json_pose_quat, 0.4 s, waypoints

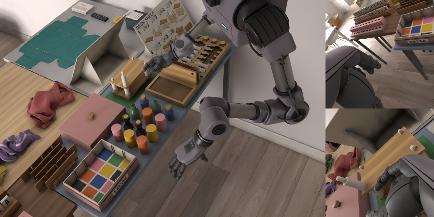R 268 -384 168, 86 44 -25, 31 -85 -42, 21, tips 15 22 124, 23 71 125, 5 44 74, -11 40 66, -27 38 59. L 333 301 322, -6 7 -100, -99 13 7, 96, tips 15 12 123, 26 -105 124, 5 -106 125, -16 -106 122, -40 -102 103. Base. Camera 564 931 1377, -17 -65 -75, -93 35 -9
{"right": {"position": [0.268, -0.384, 0.168], "rotation": [0.272, -0.791, -0.006, -0.548], "gripper": 0.021, "thumb": [0.015, 0.022, 0.124], "index": [0.023, 0.071, 0.125], "middle": [0.005, 0.044, 0.074], "ring": [-0.011, 0.040, 0.066], "little": [-0.027, 0.038, 0.059]}, "left": {"position": [0.333, 0.301, 0.322], "rotation": [0.000, 0.659, -0.751, -0.047], "gripper": 0.096, "thumb": [0.015, 0.012, 0.123], "index": [0.026, -0.105, 0.124], "middle": [0.005, -0.106, 0.125], "ring": [-0.016, -0.106, 0.122], "little": [-0.040, -0.102, 0.103]}, "base": [0.000, 0.000, 0.000]}

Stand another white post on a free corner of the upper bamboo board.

{"right": {"position": [0.237, -0.391, 0.180], "rotation": [0.428, -0.812, -0.022, -0.396], "ring": [-0.011, 0.040, 0.065]}, "left": {"rotation": [-0.001, 0.659, -0.751, -0.047]}, "base": [0.000, 0.000, 0.001]}
